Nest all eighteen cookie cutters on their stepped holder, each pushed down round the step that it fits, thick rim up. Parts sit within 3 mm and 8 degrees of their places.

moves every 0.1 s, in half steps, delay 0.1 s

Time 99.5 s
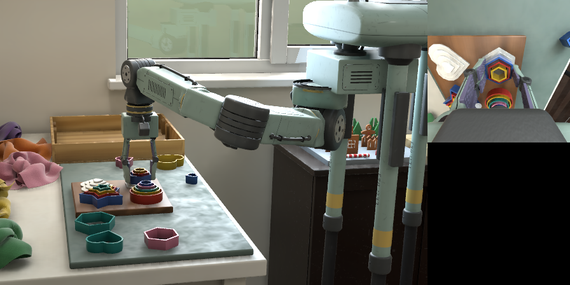C513 R457615656500600500597500523050e515568588

R500500500500500500509
hold
R500498500
hold
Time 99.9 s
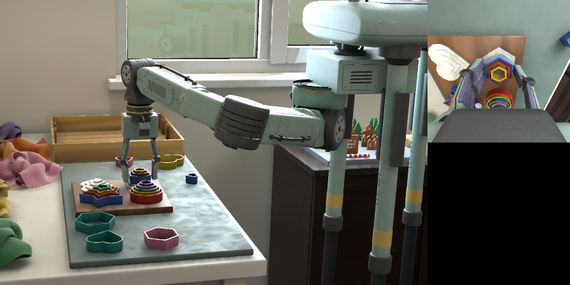C513 R457616656500600500597500523059e515568588

hold
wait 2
R500482500e501484504
R500464500
R500454500
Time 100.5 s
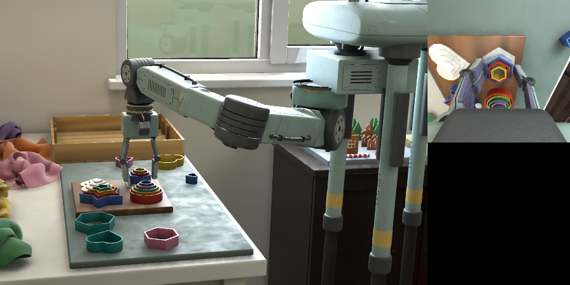C513 R457614656500600500597500523059e515567588

R503456495
R507470475500498500500
R512490452500498500516e535498478
R519500421500498500500e562500464
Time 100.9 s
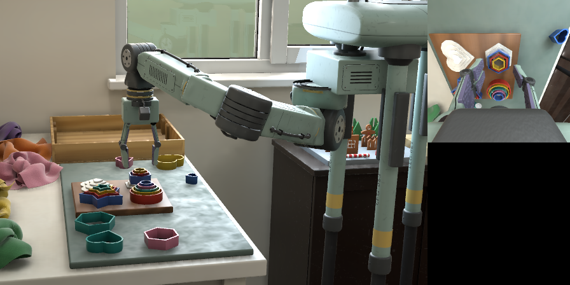C513 R458606655500600500597500523059e517563589

R523502400500498500500e582484462
R528500389500496500500e591484463
R528500389e584500467
R529500386499496498500e579512471
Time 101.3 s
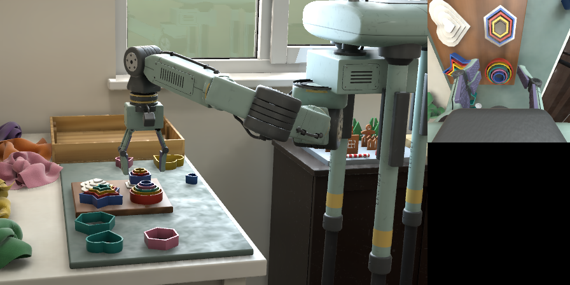C513 R462606636500600500597500525075e532561581

R527500387499496498500e574510477
R527500387498496501500e579486486
R529500386498496501500e575482491
R529500386e565496492
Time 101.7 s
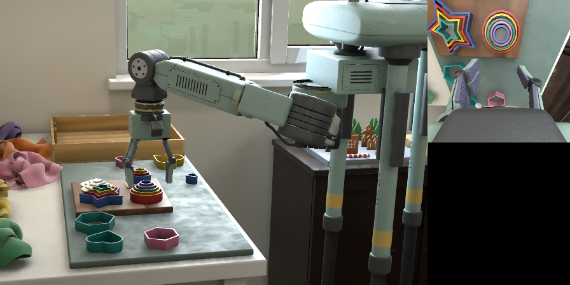C513 R468606609500600500596500528075e552561575

R528504389499496498500e554512491
R527516387e548520491
R527528391498496501500e544524493
R524542409e536528493
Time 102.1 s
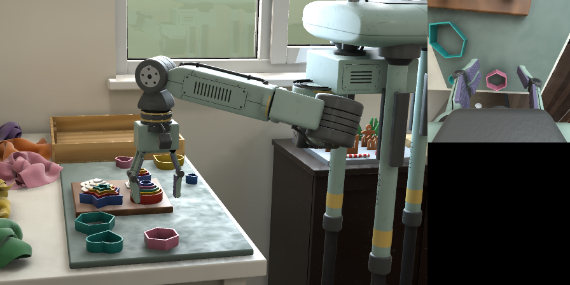C513 R473607589500600501595499530075e560563574

R517548434e523526495
R508538464
R502522487
R499508498
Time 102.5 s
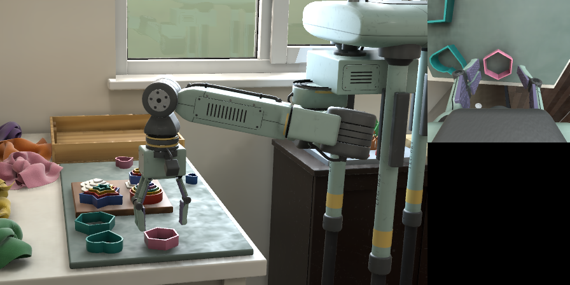C513 R476615575500600500595500531075e566569573

hold
R500502500500498500500
hold
R501500502
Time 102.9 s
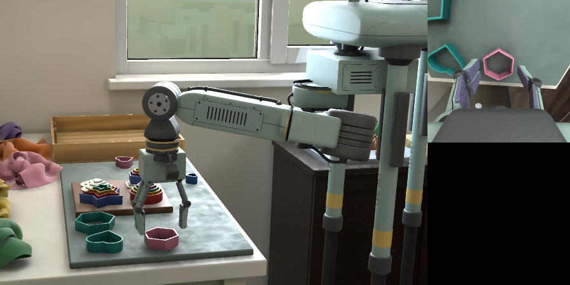C513 R476616574500600500595500531075e566569572

hold
hold
hold
R500512500
R498524501
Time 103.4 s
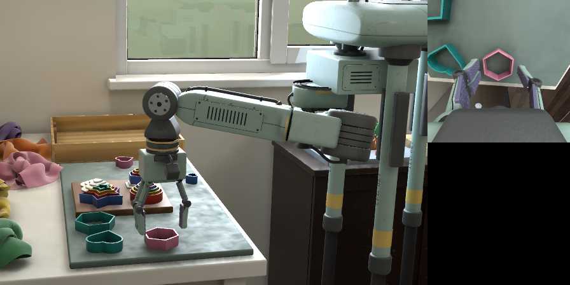C513 R476616574500600500595500532075e566569572

R498528501
R500522500500502500482
R500514500
R500508500
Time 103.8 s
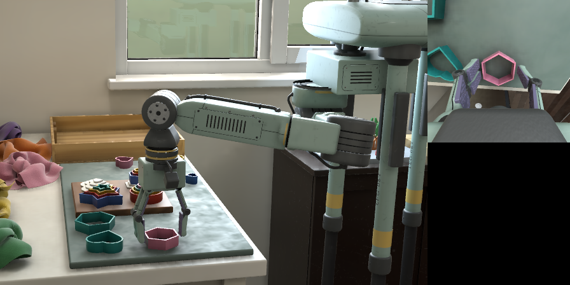C513 R476622575500600500595500531072e566572572

R500504500
hold
hold
R502502499500500500494
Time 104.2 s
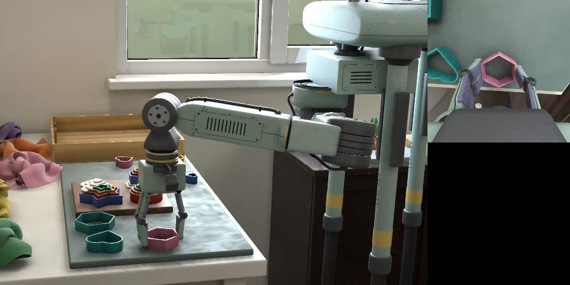C513 R476622575500600500595500531062e566573572

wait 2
R500484500
R500464500e497478503
R498434507e492460507
R495418518e486452509
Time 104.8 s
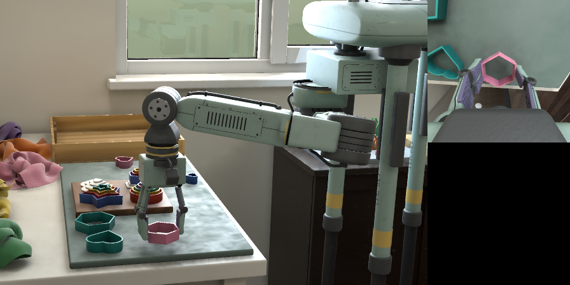C513 R476618574500600500595500531062e566571572

R488426543e480458508
R482452569500502500500e473472506
R478478589e466480506
R476494596501502497500e462486506
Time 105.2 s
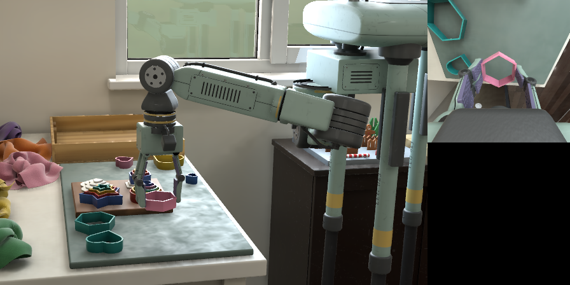C513 R473604587500600499595500530062e561562574

R476498598502504499500e458488507
R477500600e456488507
R477500600500504500500e450488509
R474500603e443484514
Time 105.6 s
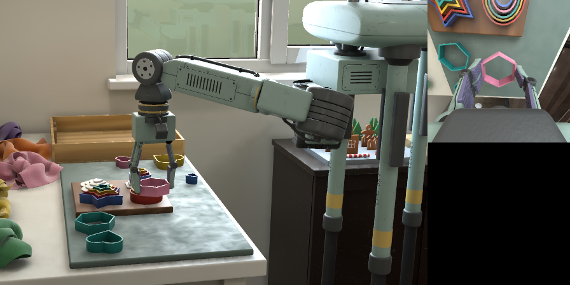C513 R469604605500600500596500529062e554560575

R474500598502502499500e442486516
R476500598503502501500e441488519
R475500600503504501500e438488522
R475502600e433486527
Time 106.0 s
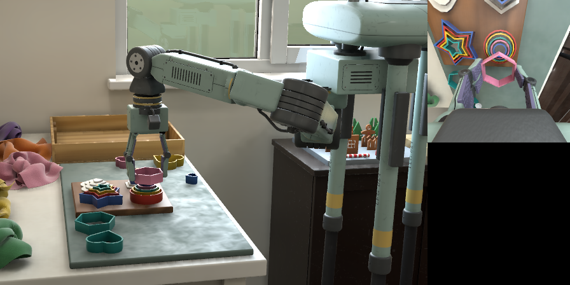C513 R464604628500600500596500526062e539556580

R475502600500504500500e430486530
R477504600e431488534
R478506591e435490535
R479508580502502499500e445494532
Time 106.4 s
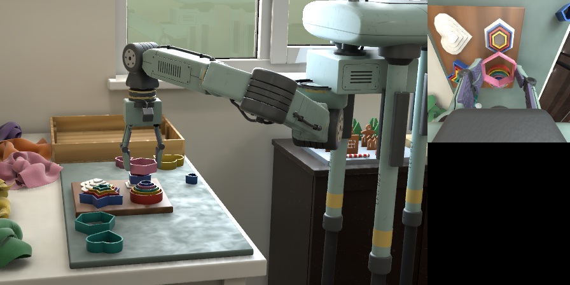C513 R460605646500600499597500525062e528553585

R486506555
R493504532
R497500511501500502500
hold
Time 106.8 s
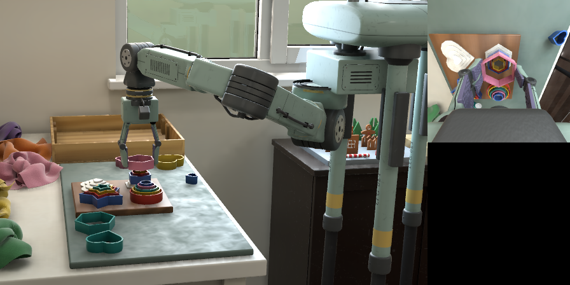C513 R457606656501600500597499524062e519552591

hold
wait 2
R500510500
R500518500
R500528500
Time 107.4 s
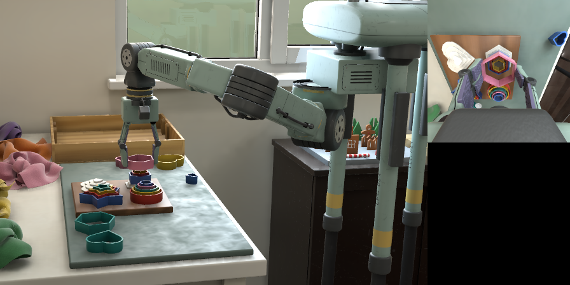C513 R457606657500600500597500524062e519553591

R500534500
R500534500
R500532500e499506498
R500522500e501504497
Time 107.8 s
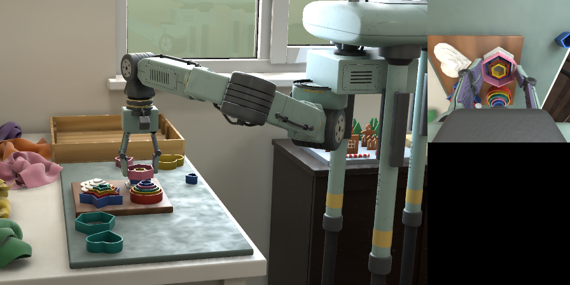C513 R457613657500600500597500524062e518556590

R499514498
R500512500
R500510500
R500506500
